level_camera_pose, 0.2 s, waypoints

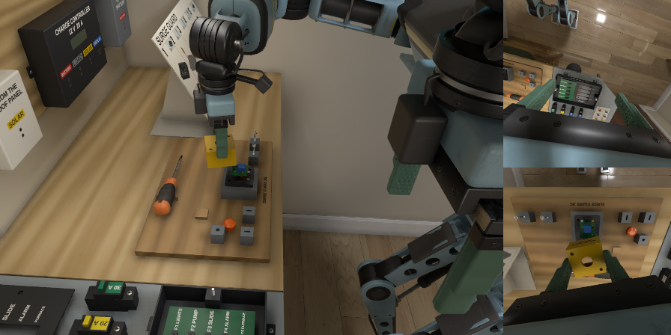R -54 442 641, 0 100 0, 18 0 -98, 58. L 143 226 210, 0 100 0, -1 0 -100, 110. Base. Camera 578, 1 62 79, 100 -2 0
R487610410500600500518500402058 L536557302500600500499500400110 B500500500

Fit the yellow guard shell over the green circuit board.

R496611410501600500496500400052 B499500500
